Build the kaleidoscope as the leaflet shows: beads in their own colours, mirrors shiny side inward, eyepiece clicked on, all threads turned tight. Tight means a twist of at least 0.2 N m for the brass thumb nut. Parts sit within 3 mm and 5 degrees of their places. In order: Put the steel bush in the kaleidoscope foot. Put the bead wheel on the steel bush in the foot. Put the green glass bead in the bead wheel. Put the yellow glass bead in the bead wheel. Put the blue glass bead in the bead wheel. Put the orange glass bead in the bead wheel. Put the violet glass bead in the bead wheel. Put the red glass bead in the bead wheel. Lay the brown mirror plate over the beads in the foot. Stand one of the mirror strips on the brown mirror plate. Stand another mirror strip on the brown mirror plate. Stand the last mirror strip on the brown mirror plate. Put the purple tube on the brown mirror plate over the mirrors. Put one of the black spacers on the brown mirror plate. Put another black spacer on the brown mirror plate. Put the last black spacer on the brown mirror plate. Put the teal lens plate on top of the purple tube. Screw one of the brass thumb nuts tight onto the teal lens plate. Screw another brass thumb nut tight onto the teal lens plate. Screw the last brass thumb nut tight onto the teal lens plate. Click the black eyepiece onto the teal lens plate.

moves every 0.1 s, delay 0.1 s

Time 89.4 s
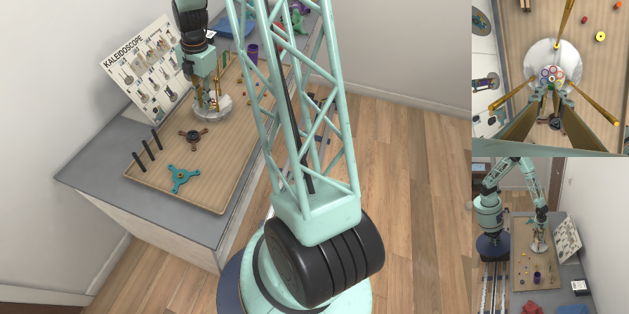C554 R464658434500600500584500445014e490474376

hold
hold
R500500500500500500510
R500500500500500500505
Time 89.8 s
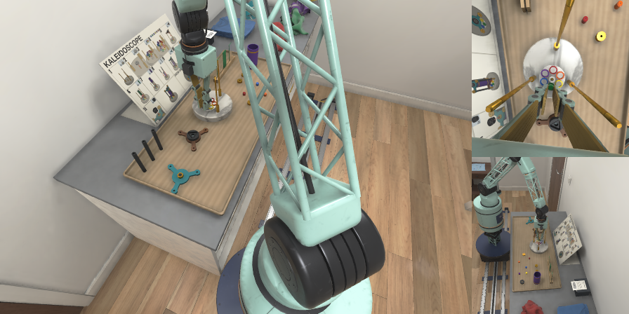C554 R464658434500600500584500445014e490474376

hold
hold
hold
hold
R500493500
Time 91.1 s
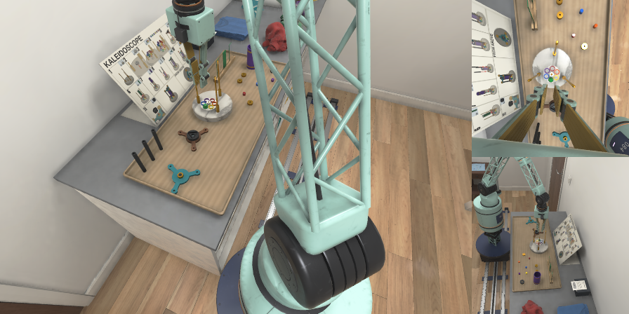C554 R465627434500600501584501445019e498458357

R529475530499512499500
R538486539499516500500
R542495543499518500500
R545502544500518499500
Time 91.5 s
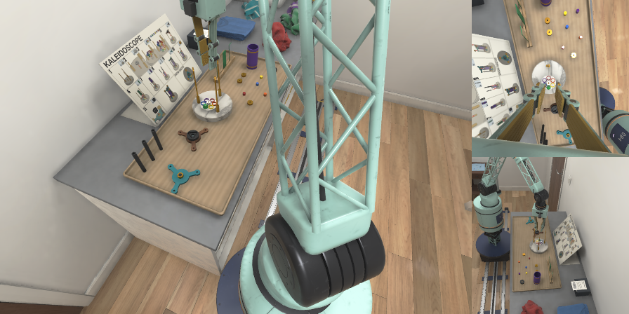C554 R476615445499600501574501433029e506457357

R544507544500517499500
R544510544501516499500
R544513544501516499500
R542517542502515498500
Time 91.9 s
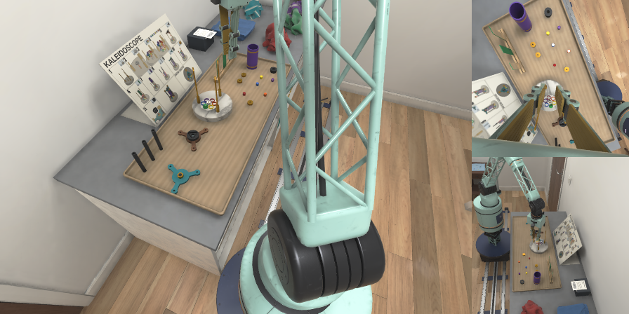C554 R494617464499600499554500416029e514464370

R542521541502514498500
R540526541502513498500
R540530540502512499500
R537535537502510499500
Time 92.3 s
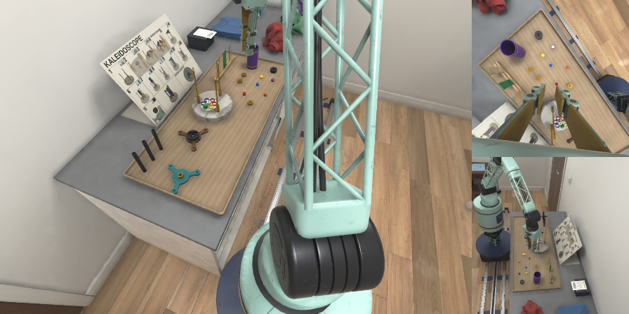C554 R512625482499600498535499406029e522475385

R534539534503508499500
R529546530503506498500
R525550524
R517550517503501499500
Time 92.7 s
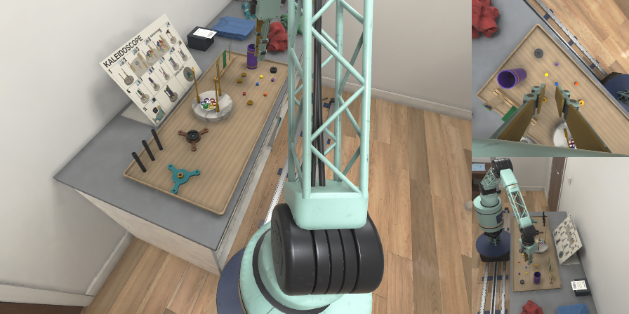C554 R527641496499600498523498403029e530490401

R509544510
R504531504
R501521501
R500511500
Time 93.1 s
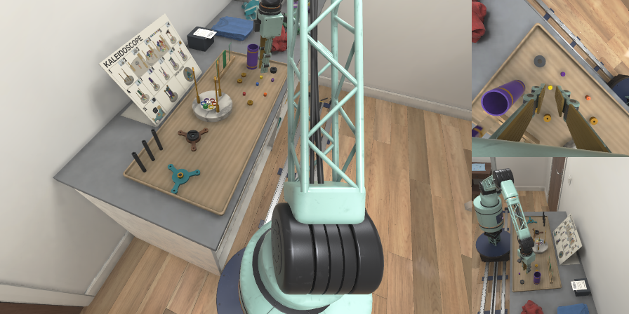C554 R532660501499600499522499402029e532502409

R500506500
hold
hold
hold
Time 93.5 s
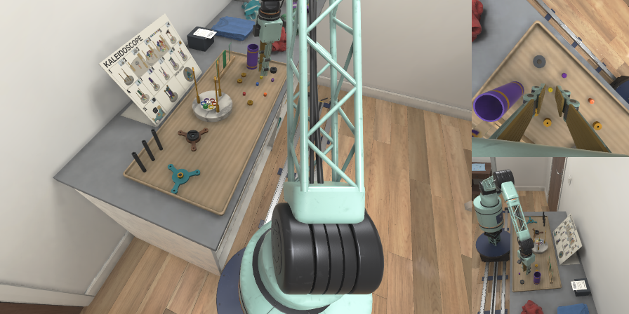C554 R532663501500600500522500402029e532503410

R500506499
R500511499
R500514500
R500512500
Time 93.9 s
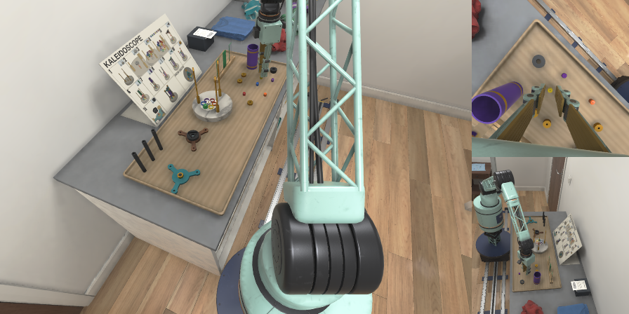C554 R532665501500600501522501402029e532504411

R500507500
R500503500
hold
R500501500500500500481
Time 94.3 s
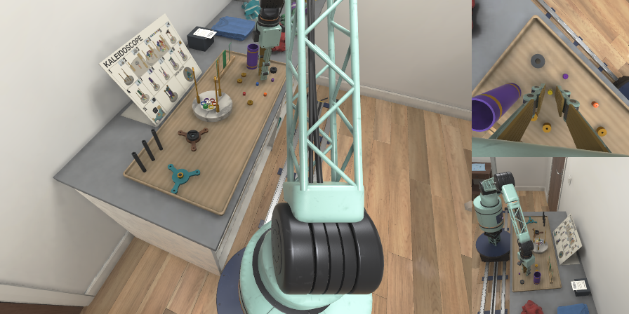C554 R532669501500600501522501402029e532506412

hold
hold
hold
hold
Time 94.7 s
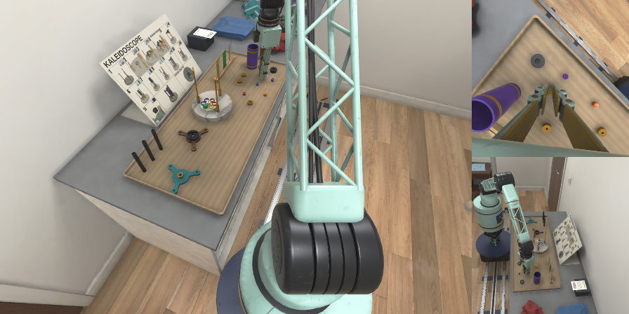C554 R532669501500600501522501402014e532506412

hold
R500499500500500500496
hold
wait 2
R500493500
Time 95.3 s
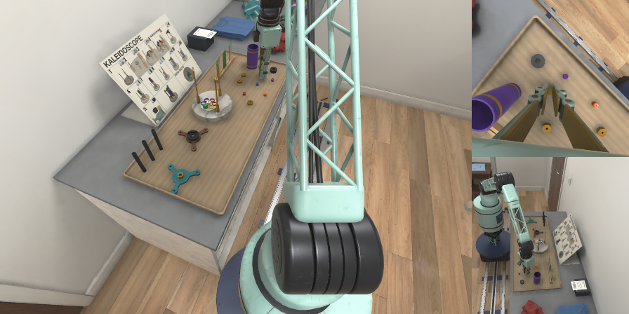C554 R532669501500600501522501402014e532506412

R500484500
R500474499
R499470498
R493470492499503500500
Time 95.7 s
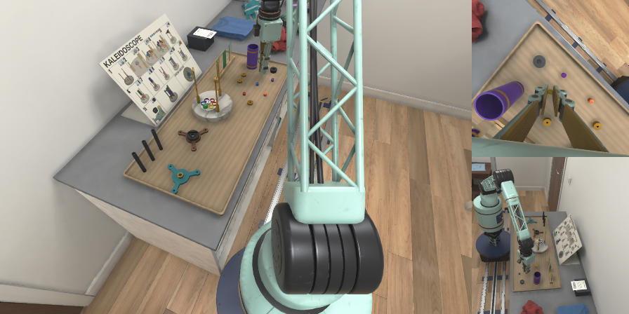C554 R532661501500600501522501402014e532502409

R486472485499508500500
R476472475499512500500
R469469466499515500500
R465468461499517500500
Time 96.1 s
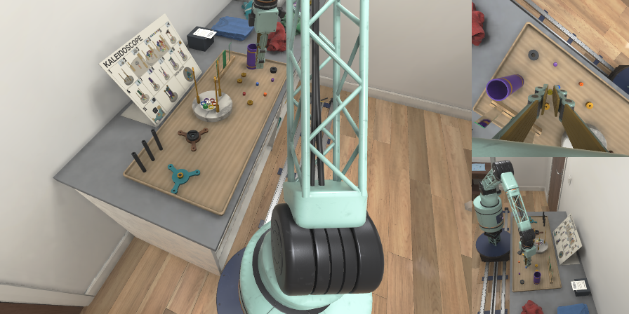C554 R524648493500600502508502400014e529491401

R465470460498517500500
R464471460497517501500
R463473460497517501500
R463473459497516501500
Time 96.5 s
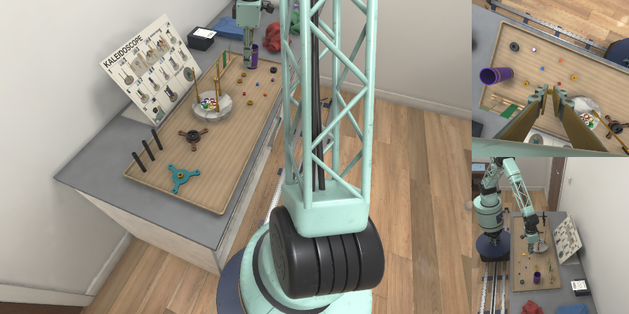C554 R509635475501600503482503402014e520475385

R463474459497516501500
R463475459497516501500
R463476459498516501500
R462477458498514501500
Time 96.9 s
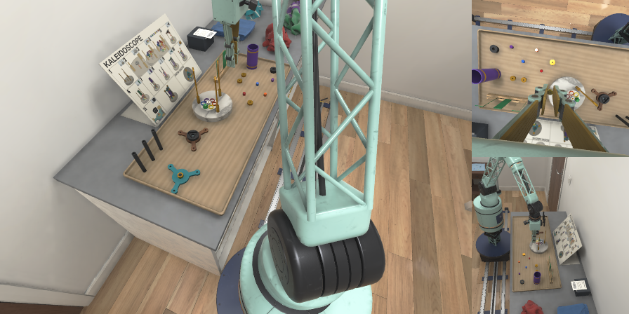C554 R493624458501600502459503409014e513464370

R462478458498513501500
R464483461497510501500
R469489465497507501500
R478500476
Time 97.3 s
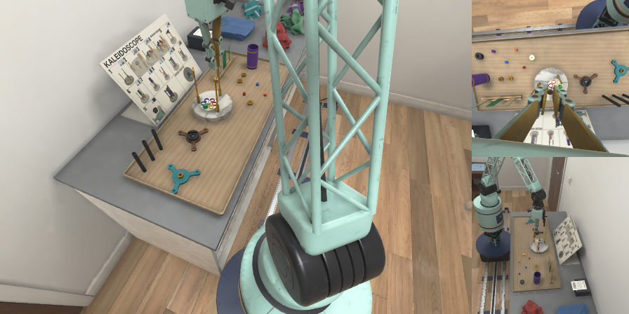C554 R477615440501600503443503418014e507455354

R488511487
R495528496
R498542499
R500554501
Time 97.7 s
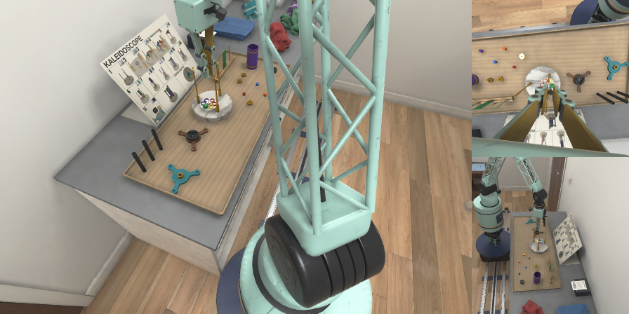C554 R472623435501600500442501419014e503455354

R500557501
R500553501
R500545500
R500531500
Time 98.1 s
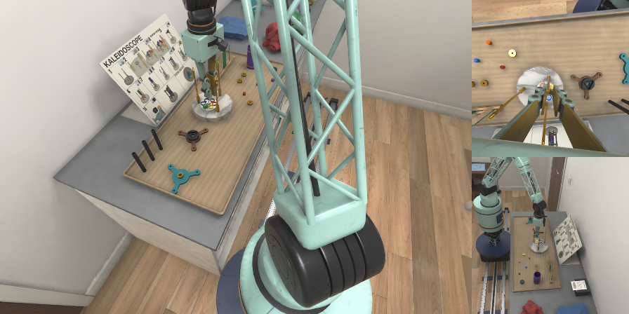C554 R473646435501600499442500419014e498466368

R500520500
R500510500
R500505500
hold
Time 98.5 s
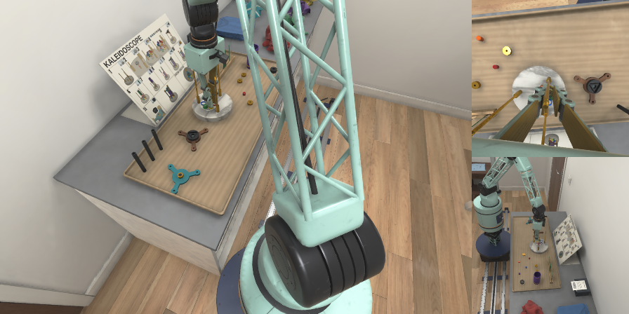C554 R473654435500600500442500419014e495471374

hold
hold
R499503501
R499506502
R500507501
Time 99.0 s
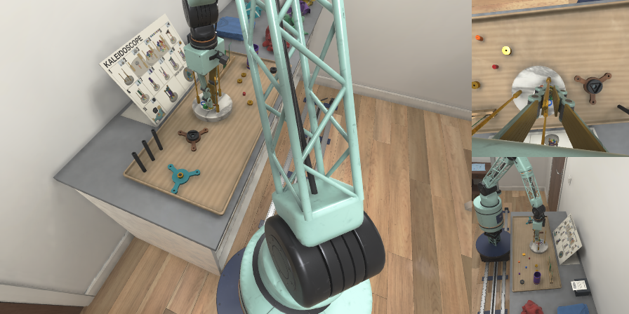C554 R472655435500600500442501419014e495471375

R500507500
R500506500
R500504500
hold
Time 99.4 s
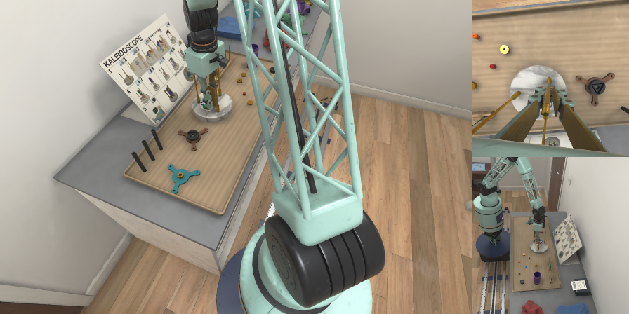C554 R472658435500600500442500419014e494473376

R500501500
hold
R500500500
R500500500500500500510
R500500500500500500505
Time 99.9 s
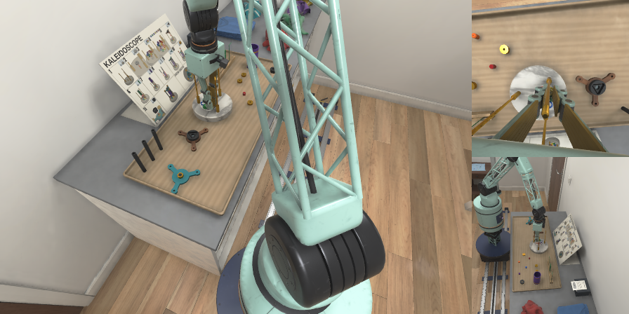C554 R472658435500600500442501419014e494473377

hold
hold
hold
hold
R500492500
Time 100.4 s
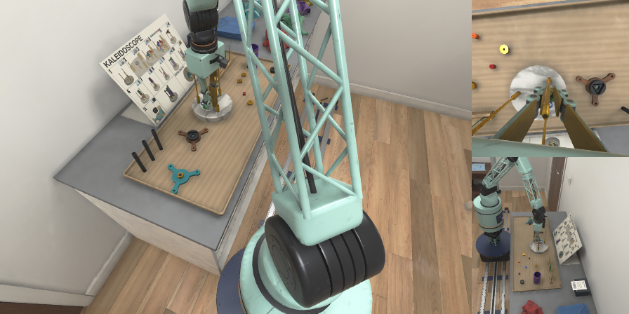C554 R472658435500600500442501419019e494473377

R500483500
R500467499
R500455500
R500445499
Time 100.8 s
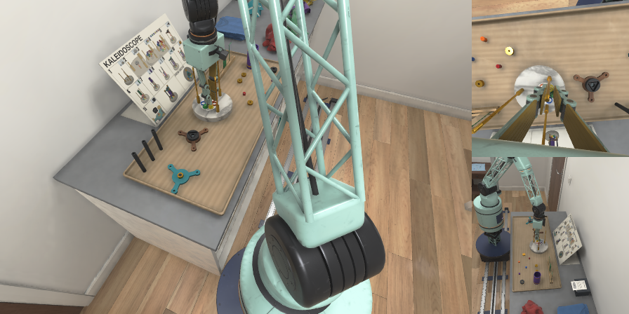C554 R473648435500600501442501419019e496469372

R500442500
R500443500
R501446501
R503458503
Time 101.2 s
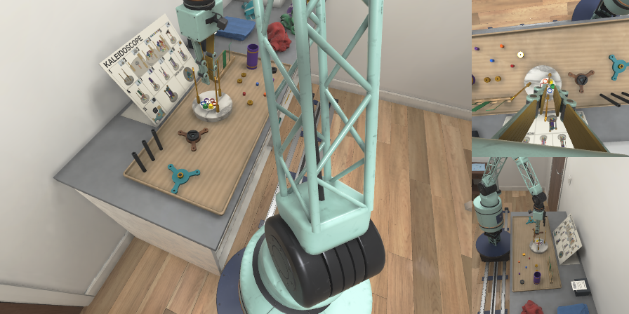C554 R473623435500600502442501419019e502457357

R508473508499500500510
R518493519
R529507530499499500500
R535520537499498500500
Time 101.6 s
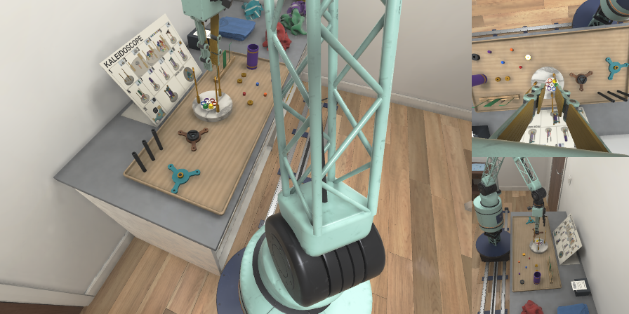C554 R478614441500600501442501418029e506454352

R537527538
R537531538501499499500
R537532537
R536533536502499499500
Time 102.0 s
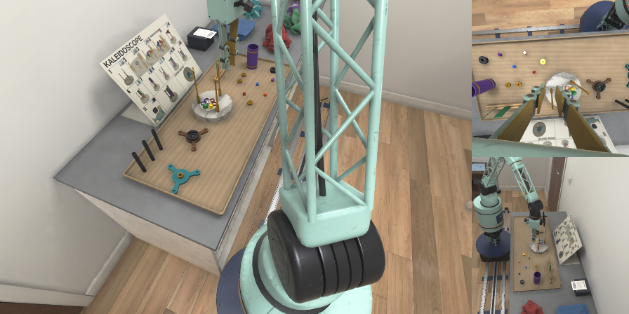C554 R494626457499600499444499417029e512463368

R535535536502498499500
R534536535
R534537535
R534538534
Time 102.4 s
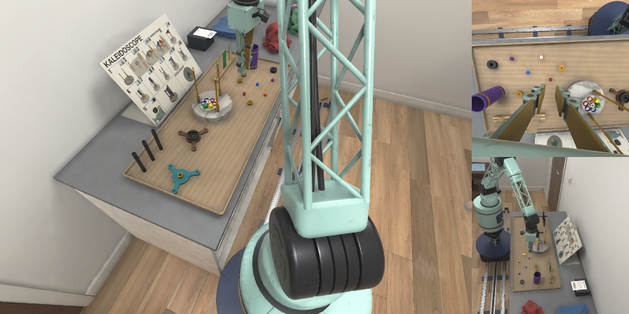C554 R509640472499600498446498416029e519475385

R532539533503499499500
R527535528
R521531521
R513524512
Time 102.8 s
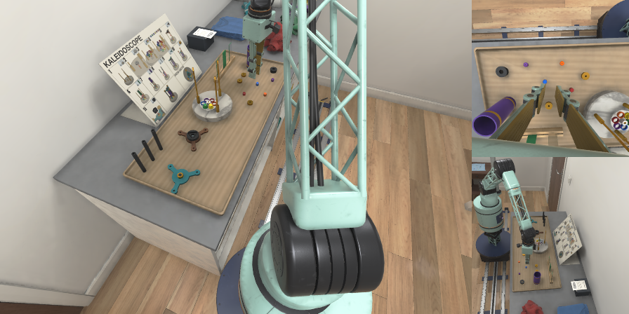C554 R521656485499600498446498416029e526489399

R506517506
R501509502502500499500
R500505500
hold
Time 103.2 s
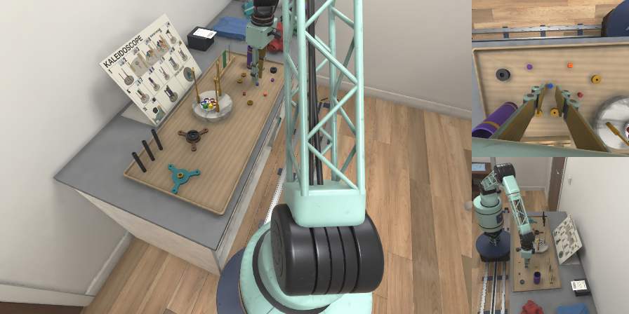C554 R524662488500600500446499416029e527495404

hold
hold
R500506500
R500512500
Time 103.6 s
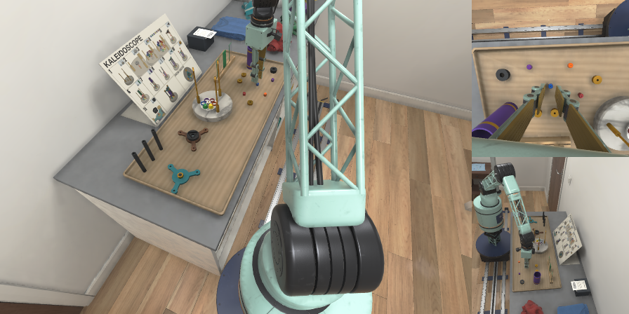C554 R524663488500600500446500416029e527494404

R500514500
R500511500
R500507501
hold
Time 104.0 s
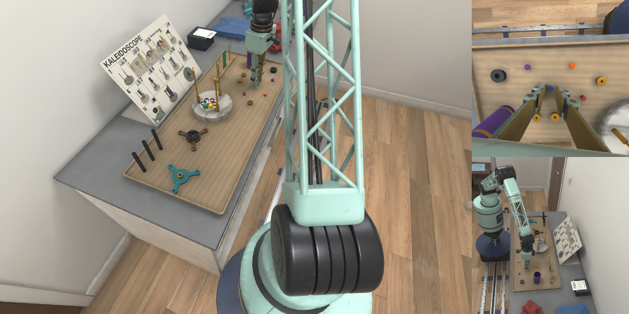C554 R524668488500600500446500416029e527497406

hold
R500500500500500500481
hold
hold
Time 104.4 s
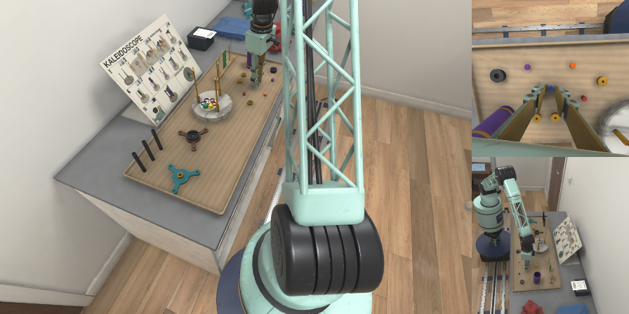C554 R524669488500600500446500416029e527498407

hold
hold
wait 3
R500493499
R500483499
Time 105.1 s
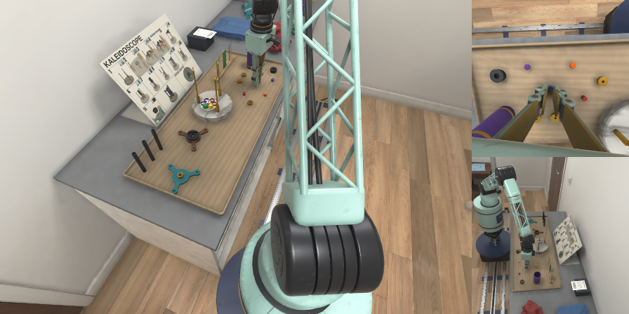C554 R524669488500600500446500416014e527498407

R500470499
R498462499
R489457492
R479455485
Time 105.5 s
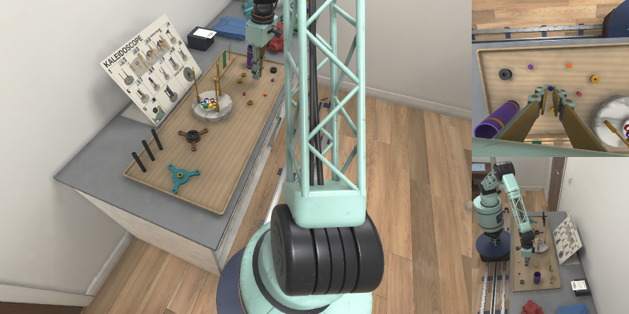C554 R523657487500600501446501416014e527491401

R471455479499499499500
R466457476
R463460473498499500500
R462463472
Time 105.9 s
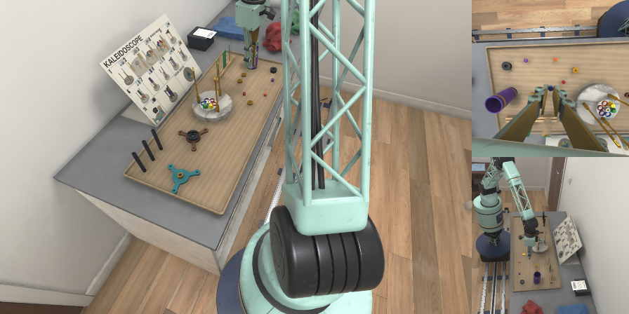C554 R512638479501600502447502415014e521477388

R461465471498499501500
R460467471
R459468470498499501500
R457470469
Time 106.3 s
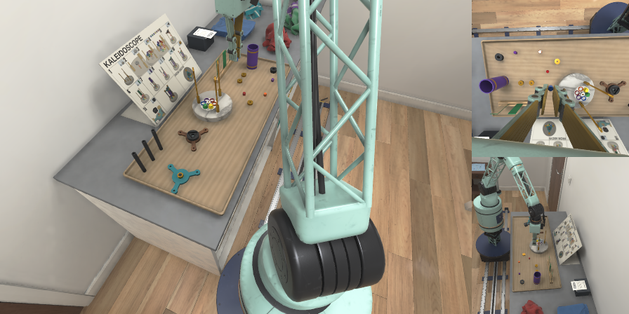C554 R495622467501600502448502415014e513466373

R456473468
R455478467498499501500
R455486467
R456496469
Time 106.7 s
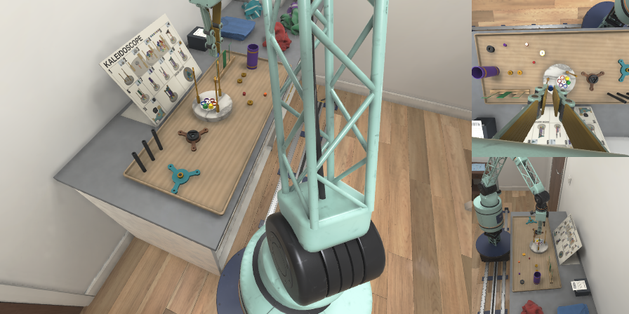C554 R477610453501600502449503414014e506458359

R467514477
R479530486
R490544494
R497554498
